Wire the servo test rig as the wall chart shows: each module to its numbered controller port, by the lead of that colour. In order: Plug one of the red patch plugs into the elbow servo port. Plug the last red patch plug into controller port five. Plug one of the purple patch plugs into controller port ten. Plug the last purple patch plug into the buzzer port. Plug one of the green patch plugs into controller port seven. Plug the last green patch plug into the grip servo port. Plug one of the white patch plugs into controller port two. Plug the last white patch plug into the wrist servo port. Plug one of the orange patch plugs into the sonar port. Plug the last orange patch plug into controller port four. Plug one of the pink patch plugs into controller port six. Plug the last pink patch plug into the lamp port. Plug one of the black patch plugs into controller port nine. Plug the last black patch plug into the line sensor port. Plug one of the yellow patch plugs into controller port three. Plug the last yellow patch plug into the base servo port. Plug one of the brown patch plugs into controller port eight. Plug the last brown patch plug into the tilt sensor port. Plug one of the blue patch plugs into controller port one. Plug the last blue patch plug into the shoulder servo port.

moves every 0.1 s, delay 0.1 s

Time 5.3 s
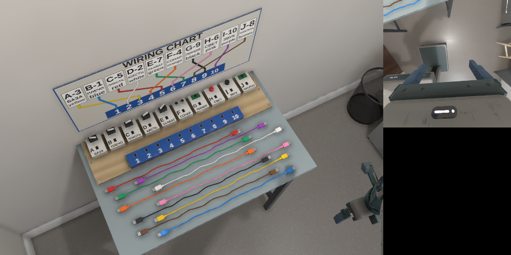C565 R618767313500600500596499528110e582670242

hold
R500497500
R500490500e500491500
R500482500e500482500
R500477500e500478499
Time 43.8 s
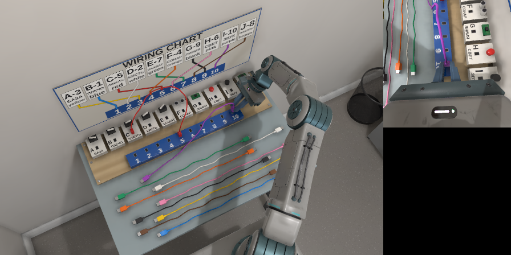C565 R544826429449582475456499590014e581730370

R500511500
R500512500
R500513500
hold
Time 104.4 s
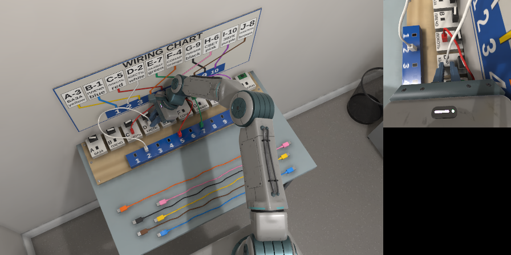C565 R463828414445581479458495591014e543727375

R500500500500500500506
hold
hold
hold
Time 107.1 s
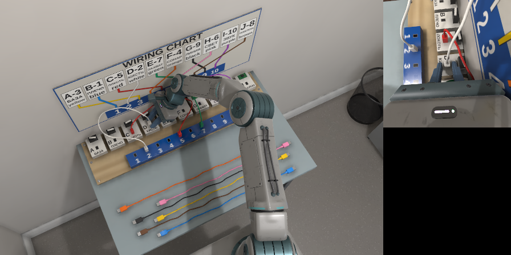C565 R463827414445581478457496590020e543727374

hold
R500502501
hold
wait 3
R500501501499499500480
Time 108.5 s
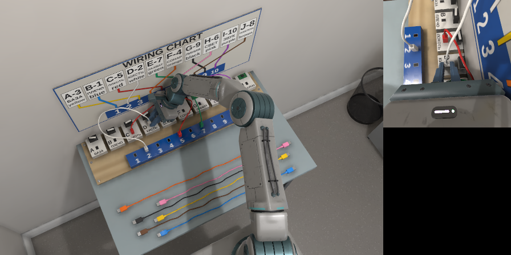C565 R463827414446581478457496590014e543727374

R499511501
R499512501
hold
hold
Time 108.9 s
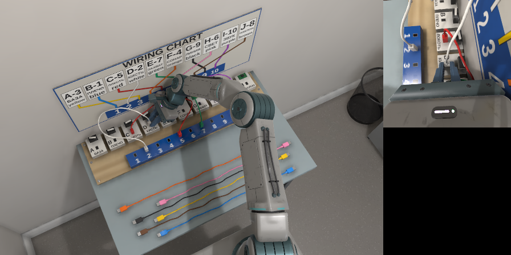C565 R463828414445581478457495590014e543728375

hold
R500506500
R500501500
R500499500
hold
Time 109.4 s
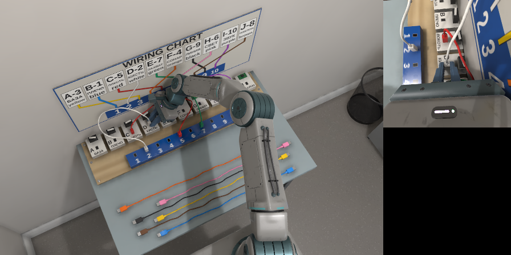C565 R463828414445581478457495590014e543727374

hold
R500499500499498499510
R500499500499498499508
hold
hold
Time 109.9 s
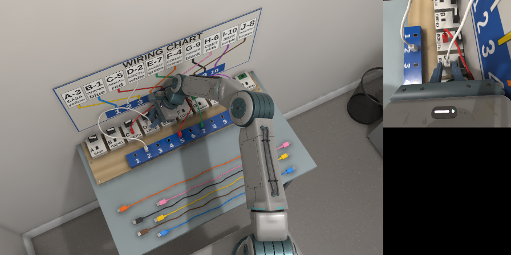C565 R463827414446581478457496590022e543727374

R500497501
R501492501
R503484497
R505477492
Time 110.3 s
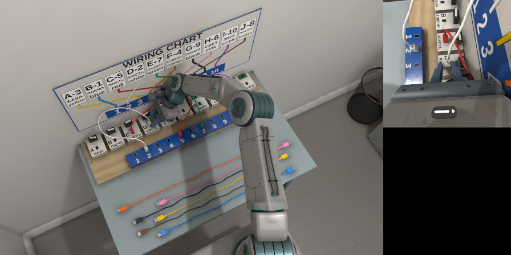C565 R463825414446581477457496590022e543724374

R504477482
R499480471
R497483463
R499486460
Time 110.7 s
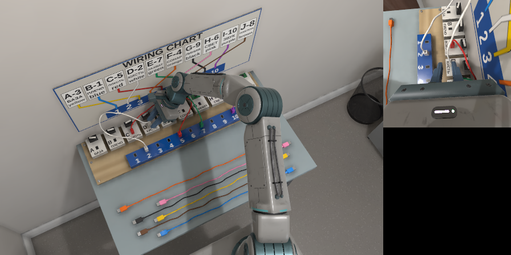C565 R464816404446581477456496590022e547712370

R502488463
R503490466
R504491471
R504493477
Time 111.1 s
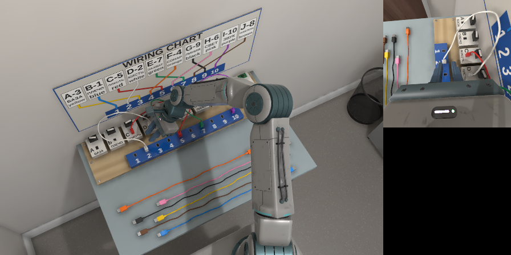C565 R464811389446581477456496590022e550703365

R504496485
R502498494
hold
hold
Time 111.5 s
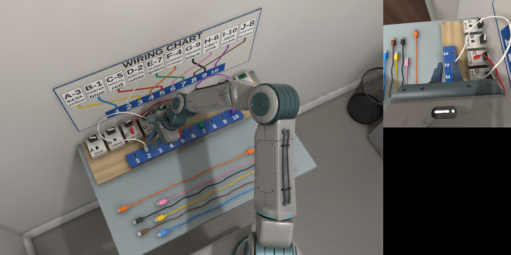C565 R466809384446581477456496590022e551701364

hold
R499501495503496501500
R498502489506491503500
R496503484508488504500
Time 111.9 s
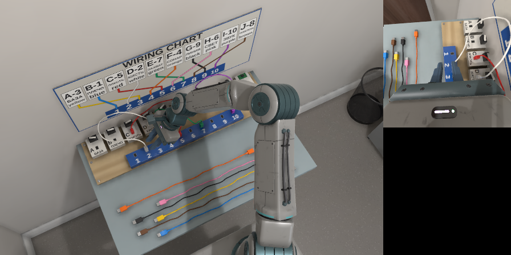C565 R465810382446581477452493587022e552701364

R494504480509487504500
R491505479509487504500
R491507479509486504500
R490508480509486504500
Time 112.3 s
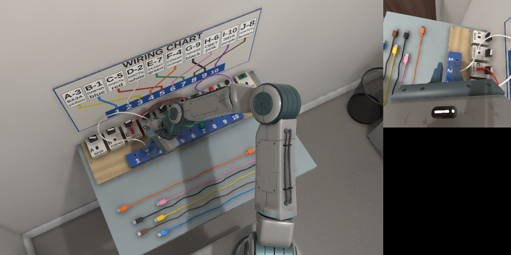C565 R462812374446581477437479575022e552703365

R489509482509487504500
R489509484509487504500
R490509486509487503500
R492507489508488503500
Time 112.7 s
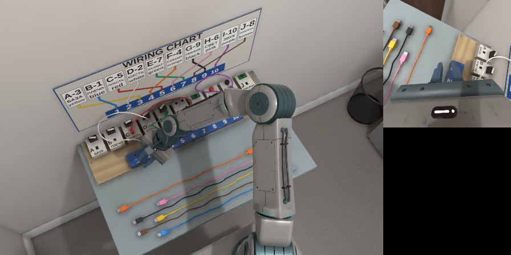C565 R457816367446581477425466557022e549705367

R494505492507490503500
R497502496504494502500
hold
hold
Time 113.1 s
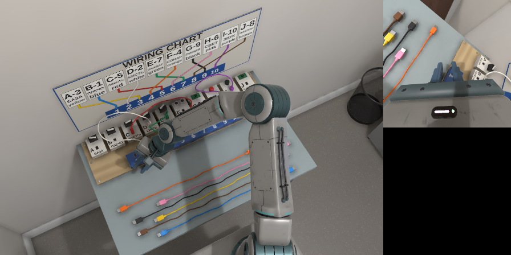C565 R455817364446581477420460545022e548707367

hold
R497500495496500502500
R493500489492499505500
R489501483490499507500
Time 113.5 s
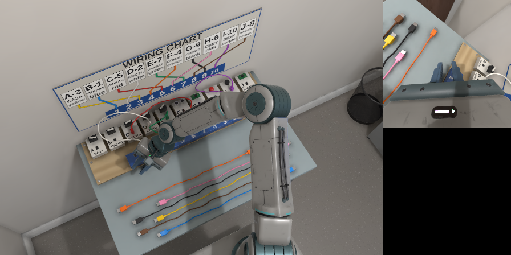C565 R454817362444578472421460546022e550711369

R486501479489499507500
R485501476489499508500
R485500476489498508500e508533510
R487499477488498508500e508535509
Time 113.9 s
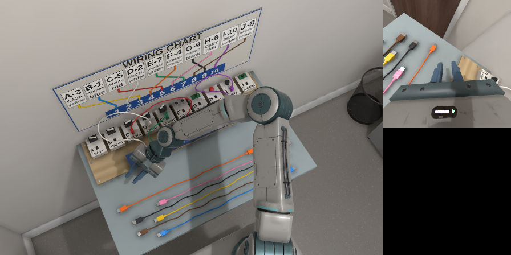C565 R448818352436565459425459552022e555725374

R487499480489499508500e509537508
R490499485490499507500e509535506
R494499490492499505500e505527503
R496500494495499503500e505517502
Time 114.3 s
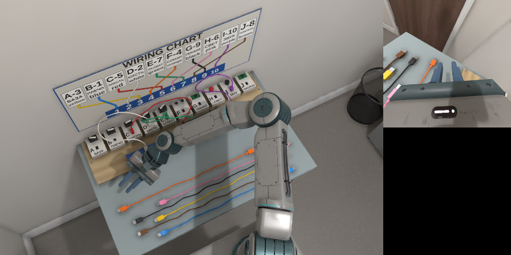C565 R443818345431552449428460556022e557739377

Re503508501
hold
hold
hold
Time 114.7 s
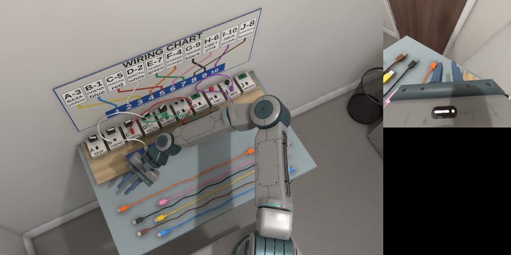C565 R443818345431550448428460556022e558741377

hold
hold
R509500499498498490500
R520499499497496479500
R530495499498493473500e464434485
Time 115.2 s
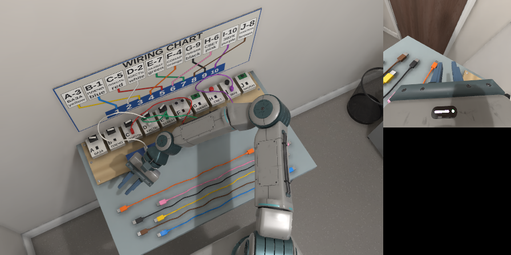C565 R446818345437556446423468556022e553731376

R539492499500491471500
R550489502502491471500
R560489505504490472500
R564491509506489474500
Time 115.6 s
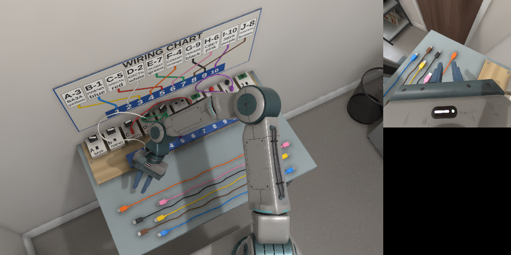C565 R464814345471575441411502546022e542705366

R564494514508490475500
R562498520511491477500
R561501525514491478500
R559504528518493480500
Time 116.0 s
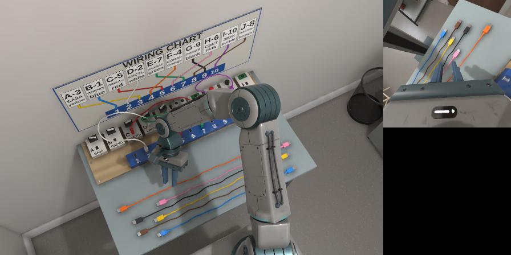C565 R490812352506587451411527536022e537692357

R558505530520495482500
R557506532523497483500
R557505533526499484500
R555504533528502485500
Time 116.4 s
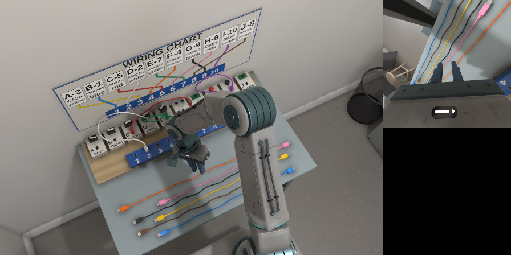C565 R515815364532592479418538542022e530684348

R555504533530505486500
R556504534532508486500
R555504533533510487500
R552507530533513487500
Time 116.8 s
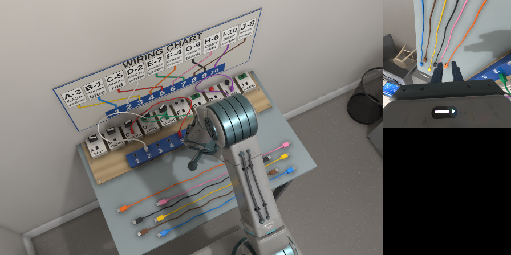C565 R538817379551585515430530565022e515685342

R549511527533515488500
R538518521530515488500
R525523514525514490500
R513523507516509494500
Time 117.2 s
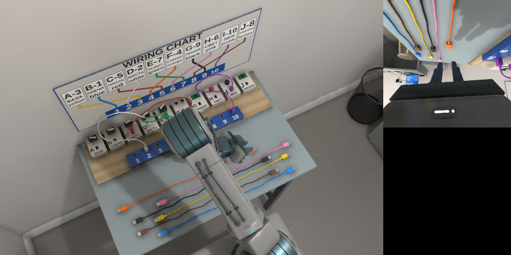C565 R556823389569564535450507587022e493707345

R506519502507503497500
R502511500
hold
R500501500
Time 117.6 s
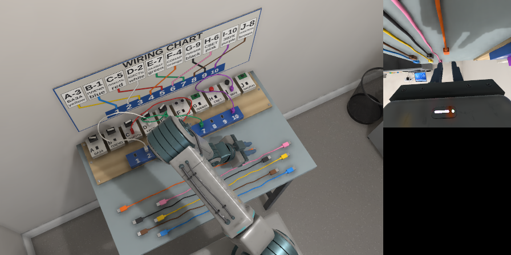C565 R559830390573557537455499589022e489715346

hold
hold
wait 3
R500509500
R499518500500501500500
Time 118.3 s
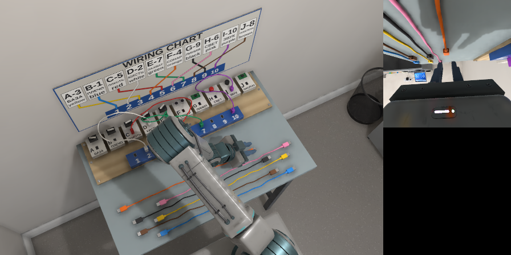C565 R559831390573557537455500589022e489717347

R499519500
R500514500
R500507500
R500503500499500500500
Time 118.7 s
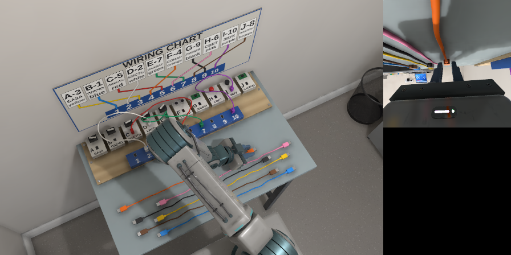C565 R559838390574557536456500590022e488723348

hold
hold
R499499500500500500478
hold
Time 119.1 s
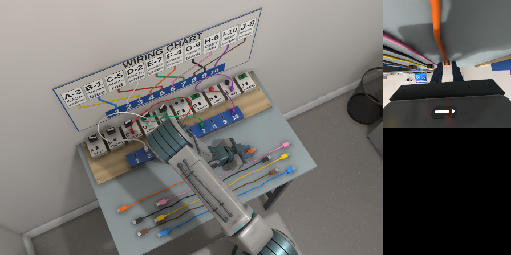C565 R558838390574557536456500590014e489722349

R500500500
hold
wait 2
R500489500
R500477500500501501500
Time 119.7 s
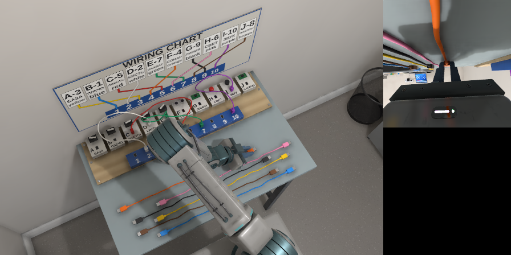C565 R558837390574557536456501590014e489721348

R499466498496505505500
R498459497491509510500
R497453498488512514500
R496448498488514516500
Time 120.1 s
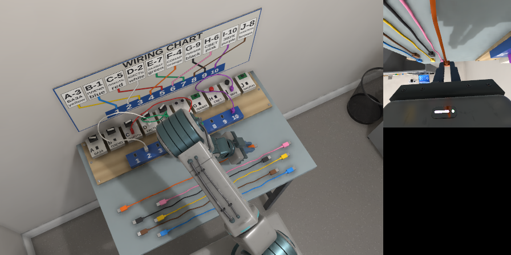C565 R557822389570567525464504593014e507696347

R493445499488514517500
R490445501489513518500
R482448508491512518500
R474453515492511519500
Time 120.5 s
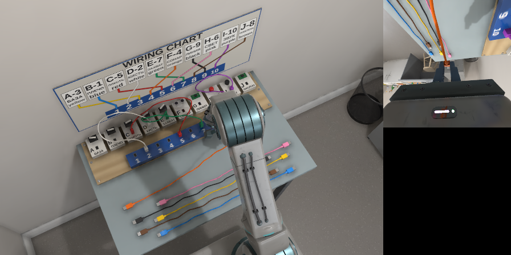C565 R554798389553585501480512597014e534675339

R463465523494509519500
R455478530495506520500
R450490535498499521500
R448498538501491523500
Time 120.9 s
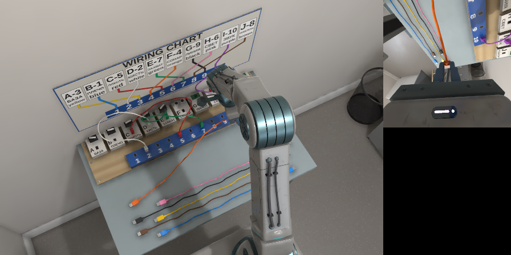C565 R538785400527596489487515598014e541675341

R447501538503486525500
R447502538503483525500
R448505538501485524500
R450511536499488523500
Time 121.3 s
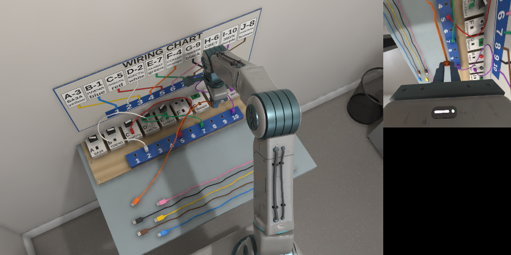C565 R516785416495600494463504593014e547683351

R456524531496493522500
R464537525493498521500
R476548516491500520500
R487554508491500519500
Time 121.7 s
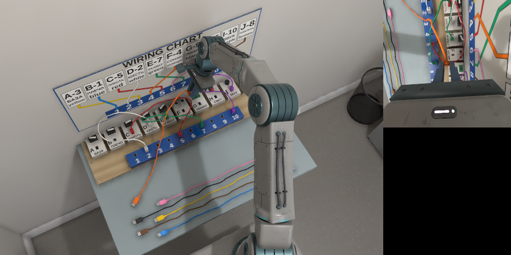C565 R498797428466593485455498589014e552705366

R493551503493500517500
R495545502494500514500
R497535501496500508500
R499525500
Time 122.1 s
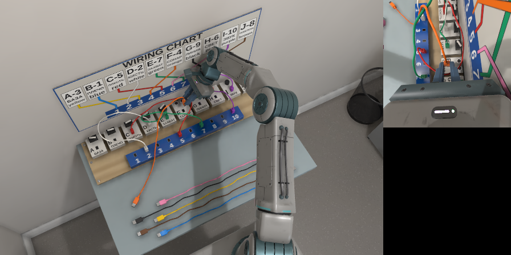C565 R496817429447581475455498589014e558726374

R500512500
hold
hold
R500500499
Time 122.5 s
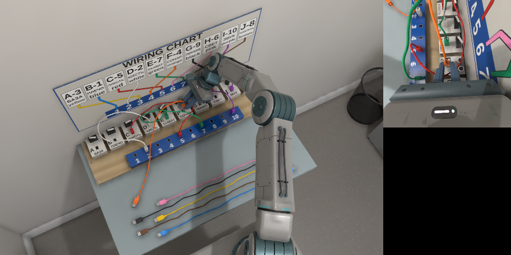C565 R496822429446581475455498589014e558728375

hold
hold
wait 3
R499503502501501500500
R499506503502501500500
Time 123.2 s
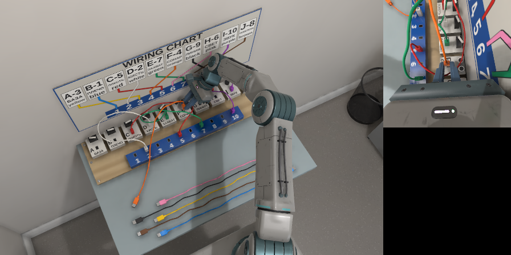C565 R496822430446581476456497590014e558728375

R499507502
R500506500
R500505500
R500505500
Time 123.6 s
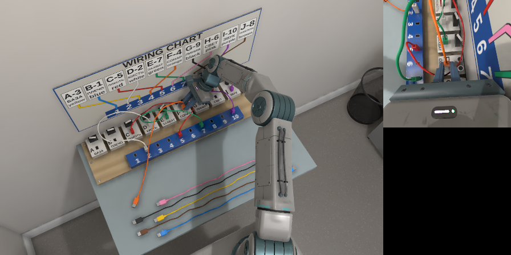C565 R495825430446581477456496590014e558730375

R500506500
R500507500
R500508500
R500511500
